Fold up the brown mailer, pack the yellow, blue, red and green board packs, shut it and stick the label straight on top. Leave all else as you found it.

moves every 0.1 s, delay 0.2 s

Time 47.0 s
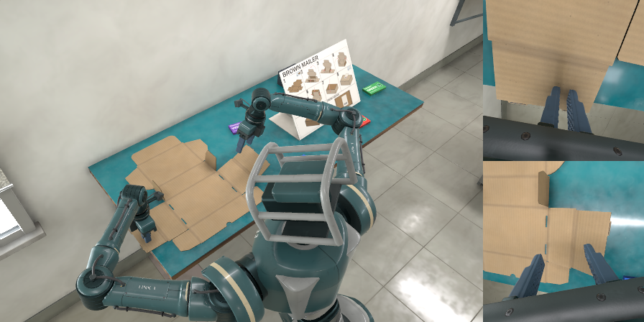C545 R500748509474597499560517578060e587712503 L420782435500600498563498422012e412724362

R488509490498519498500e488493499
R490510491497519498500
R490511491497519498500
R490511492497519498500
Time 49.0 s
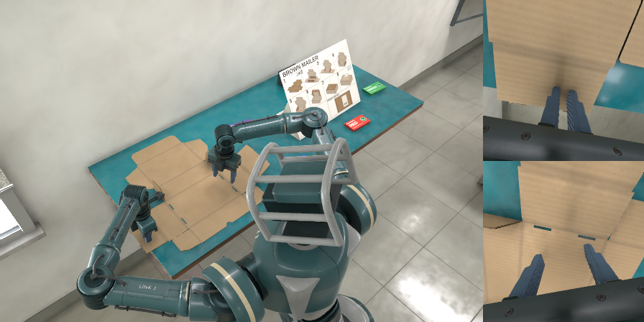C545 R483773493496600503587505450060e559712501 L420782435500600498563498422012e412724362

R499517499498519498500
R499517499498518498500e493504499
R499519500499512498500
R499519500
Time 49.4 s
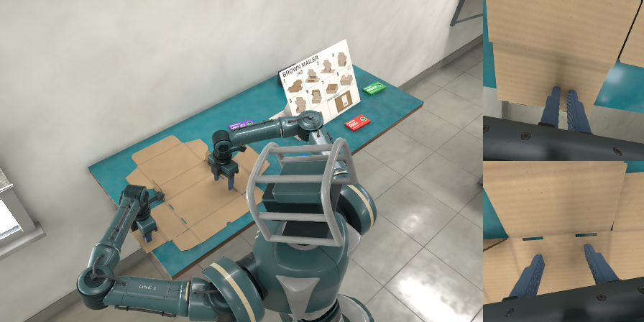C545 R483779492499600501572501431060e557715501 L420782435500600498563498422012e412724362

R500513500
hold
hold
L501495501
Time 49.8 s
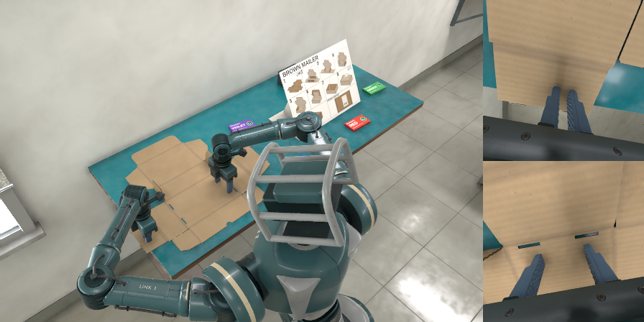C545 R482782492500600501567501425059e556716501 L420782435499600498563499422012e412724362

L497486499
L484487496500502500500
R501512500499499499500 L471497492500503500500
L464503490500503499500e500498488
L466504491500503499500e500498490
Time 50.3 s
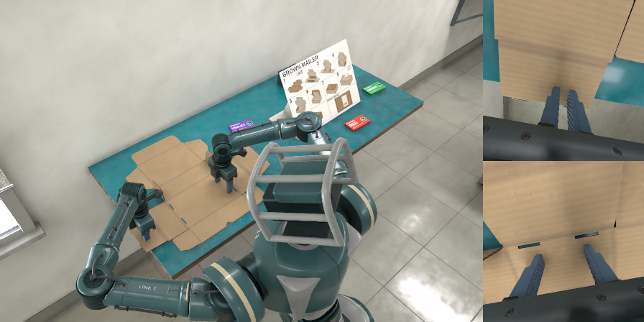C545 R482782492500600501567501425059e556716501 L416778434499600498562499421013e412723360

L479507496e500501496
L494511500e499504502
L502511503
L504508505
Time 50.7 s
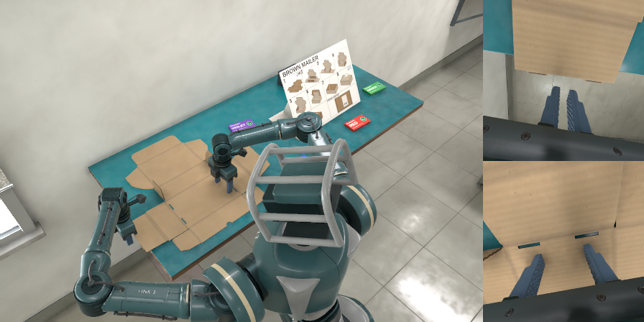C545 R482782492499600500567501426059e556716501 L405780431500600498559498419013e412724358

L505506505
L506502506
L506500506
L505500506500500501500
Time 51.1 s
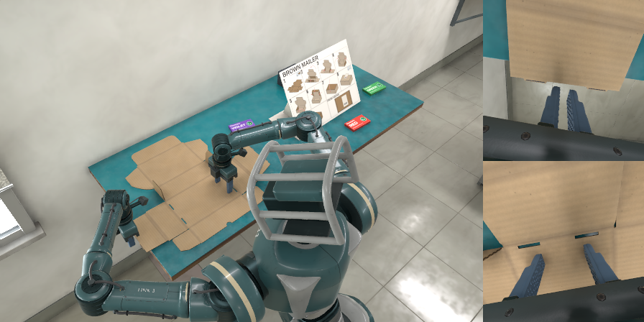C545 R482782492499600500567501426059e556715501 L407783432500600498559498419013e412725359

L503500504504500504500
L502498503509500506500
L502497503512501507500
L501498503512501506500
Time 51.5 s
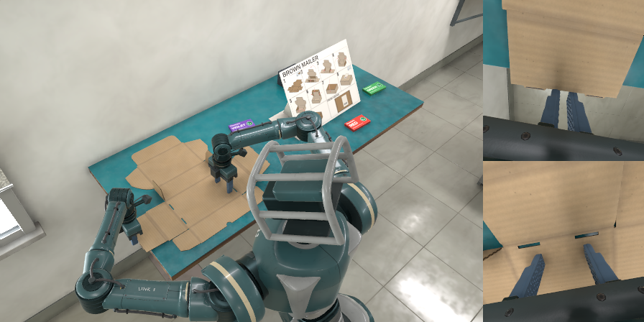C545 R482782492500600501567501426059e556715501 L408783433496600502559504420013e412725357

L502499502510499501500
L502499502508497496500
L503500502507497493500
L502501502507497492500
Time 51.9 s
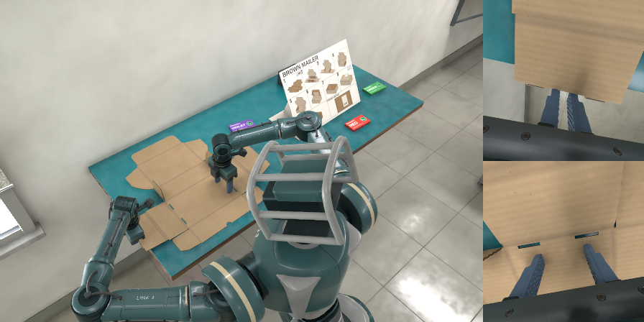C545 R482782492499600500567501426059e556715501 L408781434490598517560519422013e412725349

L502500501507498490500
L502498501507500488500
L502492502505502487500
L503485505502503488500
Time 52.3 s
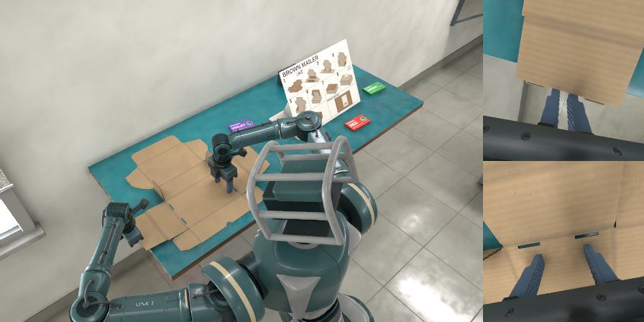C545 R482782492499600500567501426059e556715501 L409781434499597525564520426013e413727346

L506478507500504489500
L509473509499503491500
L512472512497502493500
L514473514495501494500e499487521
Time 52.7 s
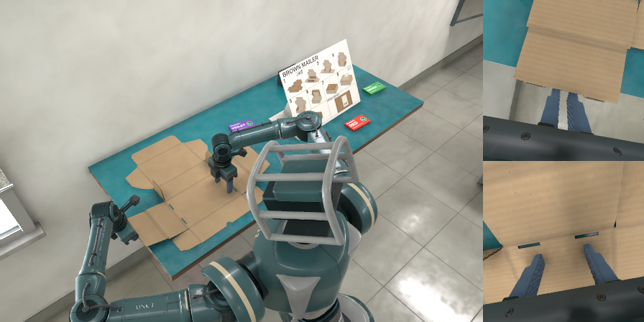C545 R482782492499600501567501426059e556715501 L411773435518594529564511424013e412726346

L515476515495500495500
L516479516496500497500
L519481517
L520483518
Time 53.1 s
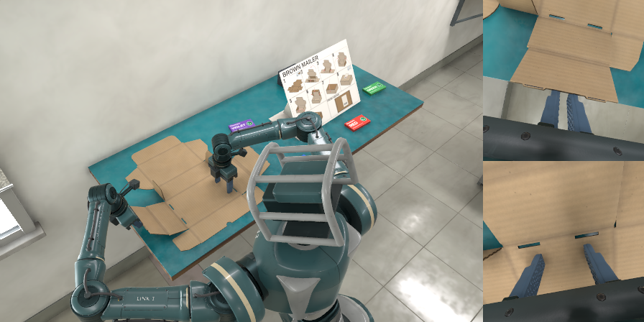C545 R482782492499600500567501426059e556716501 L416764439525594524564503423013e412722353

L520487518
L517491516
L510496510
hold
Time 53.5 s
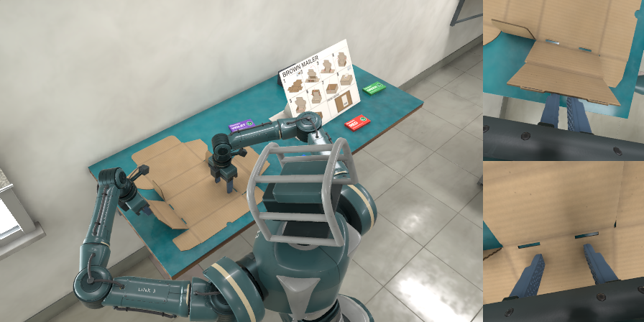C545 R482782492499600500567501426059e556716501 L425756447526594522564501423013e413719362

hold
L500504502
L497504500
L482506490498499500500
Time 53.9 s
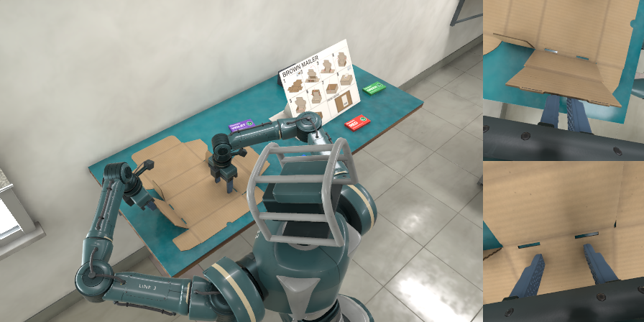C545 R482782492499600500567501426059e556716501 L427754448526594522564501423013e413718363

L465508479497497502500e499501481
L457508471498496503500e499500475
L463507468498497503500
L488507466498498502500
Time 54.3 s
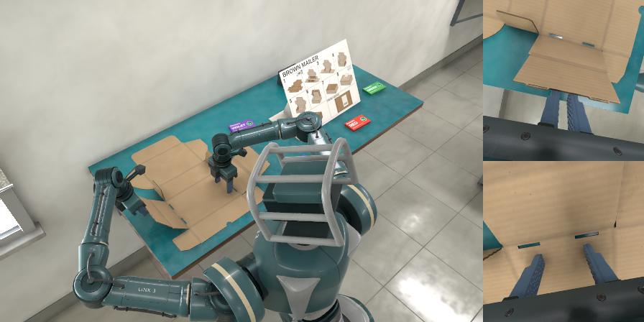C545 R482782492499600500567501426059e556716501 L416757441523595521566500425013e412719357

R501509500 L515507465498498501500
R501496500 L535506469
R502481500499497499460 L544506475
R507474499499483500460 L550504484
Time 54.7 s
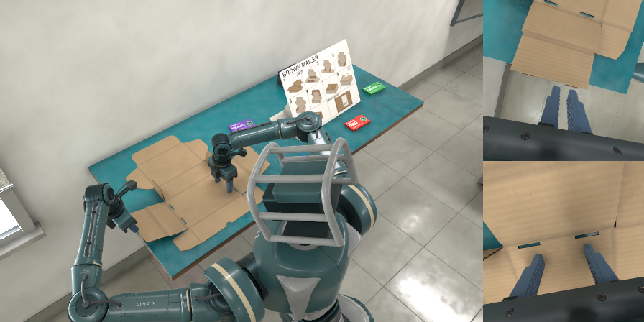C545 R483782492500600500567500426060e556716501 L418759427521596520568500427013e413721343

R514477496499467500460 L550503491e502496494
R517484496500459500466e515491502 L533503498499500500500
R517485496500458500500 L513501500
R517484496499458500500
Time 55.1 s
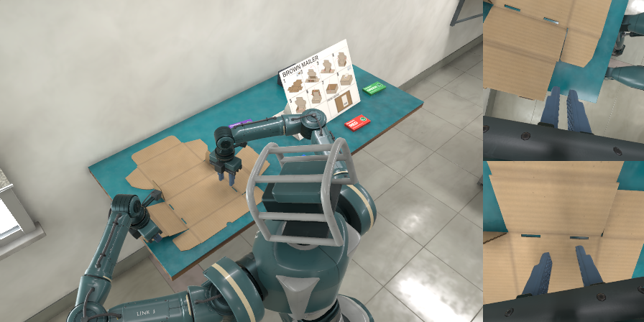C545 R487773491500600500590500457028e561712502 L436761422520596519568500427013e414721339

R518485496499458500500
R518485496499458500500
R518485495499458499500
R517484495499458499500e516496501
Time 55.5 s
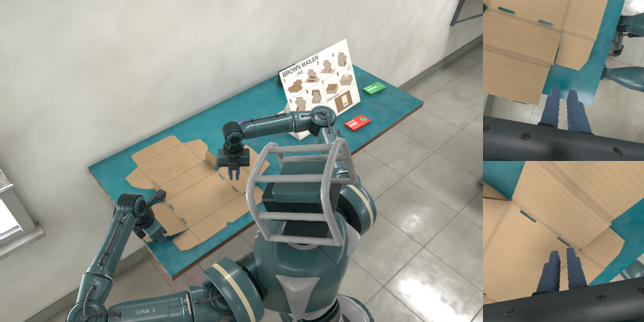C545 R495766489500600500599500516012e569711503 L437761422520596519568500427013e414720339

R518485497500458501500e518497501
R521492502500458504500e527503502
R524499507500458506500e536508502
R525502510500459508500
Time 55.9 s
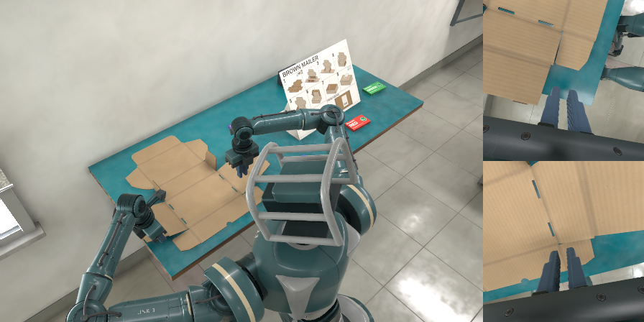C545 R503760488498600500572502569012e577711504 L437761422521596519568500427013e414720339

R525501510501459508500
R524501509501458508500
R523501508500458508500
R522501507500458508500
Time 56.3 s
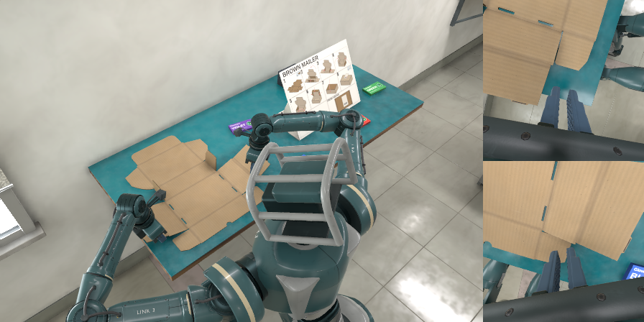C545 R513761492487599497520506598012e594717503 L437761422521596519568500427013e414720339

R522501506500459509500e532509491
R521501505501459509500
R520500504501461508500
R513500502500474505500
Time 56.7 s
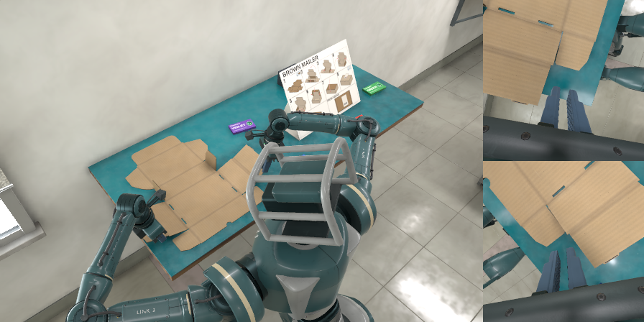C545 R522761495479597488461503592012e608721500 L437761422521596519568500427013e414720339

hold
hold
hold
hold
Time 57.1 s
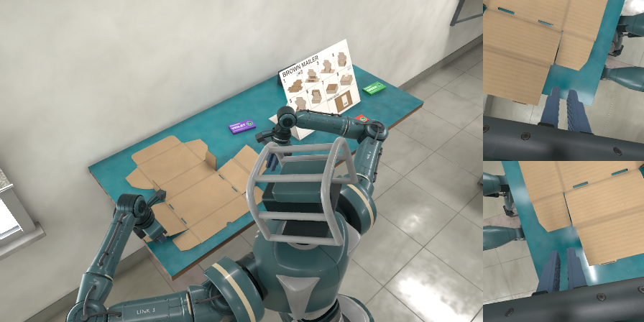C545 R525761496478596483441501581012e611723498 L437761422520596519568500427013e414720339

hold
R500499500
R501499499
hold
R500500500
hold
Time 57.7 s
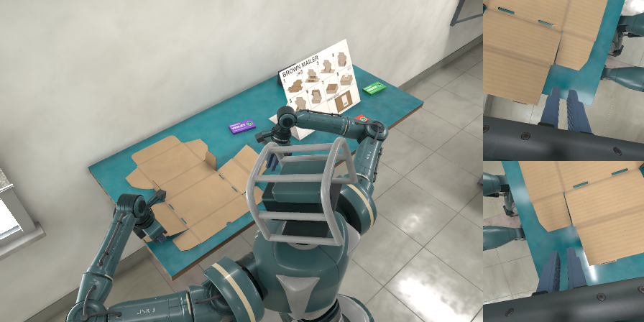C545 R526761495478596483441501581012e611723498 L437761422520596519568500427013e414720339

R500502500501500499500 L501503500500500501500
R499513498504500495500 L504513501496500505500
R498525496508500491500 L507524502492500509500
R498531496510499488500 L508530502490499512500
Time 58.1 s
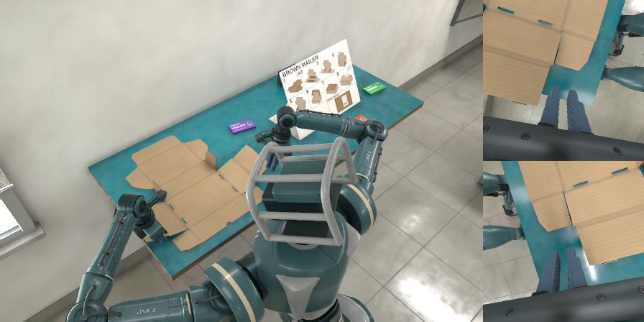C545 R526763495481597486441500581012e610723499 L437763422518597517568500427013e414720340

R498532496510499488500 L507531502491499512500
R498532496509500490500e477501507 L505533502492500510500
R498532497507500492500 L504532502494500508500
R496523496 L504524503496500505500
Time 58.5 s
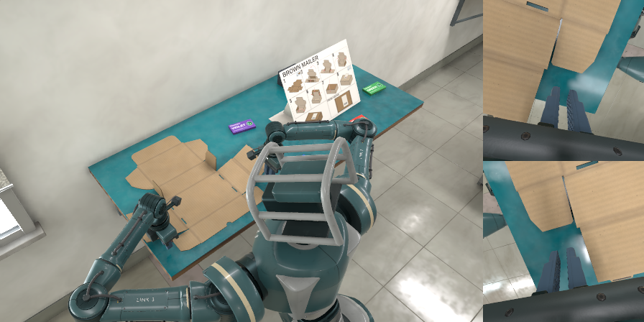C545 R524776493497600499441499581012e601724502 L440776423502600504569501427013e412721351

R495513495 L506513504
R494505495 L506505505
R494502495 L506501505
R493500495 L506500506
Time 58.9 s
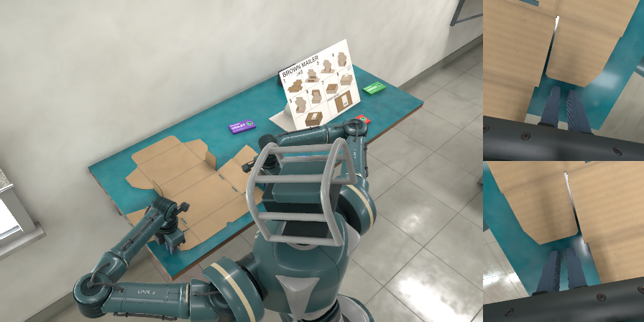C545 R523783492501600502441499581012e596725504 L442783425498600500569501427013e412723357

R494500495500500499500 L506500506500500499500
R496498497496500496500 L504499504496500496500
R498497498491500493500 L502498502492500493500
R498496498488500493500 L502497501491500490500
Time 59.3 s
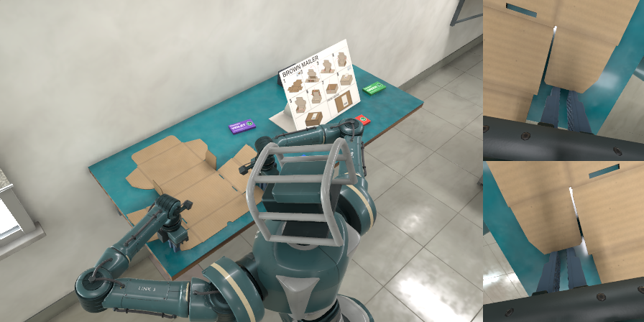C545 R521783490503600500441502581012e592725504 L444783427499600497569498427013e412723361

R498497498487500494500 L502496501492500489500e501499509
R498498498489499499500 L503497501497501489500e500499500
R498499498491497504500 L502498502502502490500
R498499498492497507500 L502499502505503491500
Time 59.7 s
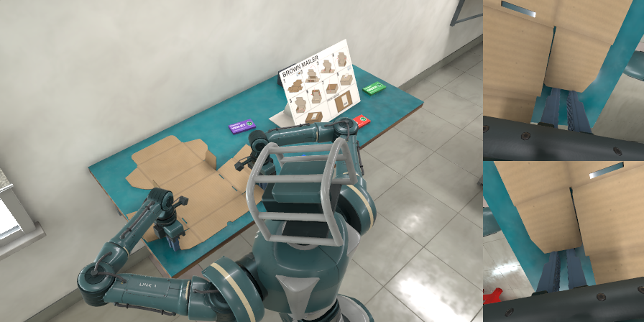C545 R520782490512598485441519579012e589726505 L444782427513598487567482428013e412723364

R498499499493497508500 L502499502506503491500
R499498499493498510500 L502499502509502491500
R498497499493500511500 L501497502511500491500
R497493498496501510500 L503493502509499494500
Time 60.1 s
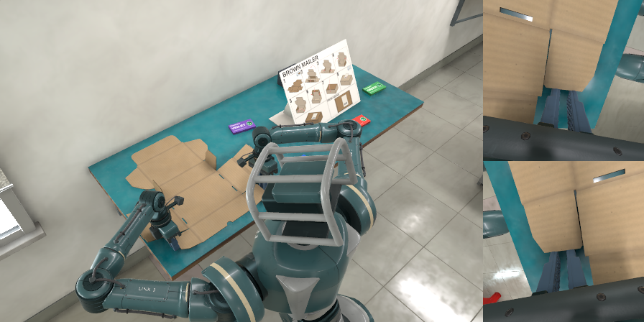C545 R520781490504597477436520574012e592727504 L445781427523597492562479424013e412725360

R495490496499502507500 L505489504507498498500
R493486494502502505500 L508486506506498502500
R491485492504502505500 L509485508506498503500
R489486490505502506500 L511486509506499504500
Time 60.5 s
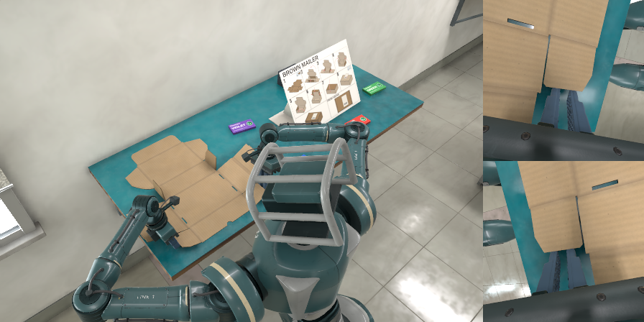C545 R519777489492596474436515575012e599728503 L445777428527596504563486423013e412725353

R489487491505501505500e498490500 L511487509506499504500
R489488491506500504500e494491501 L511488510505500505500e500491507
R487491490506500503500e490492502 L512491510504500506500
R487494489505500501500e485494503 L513493511502500505500
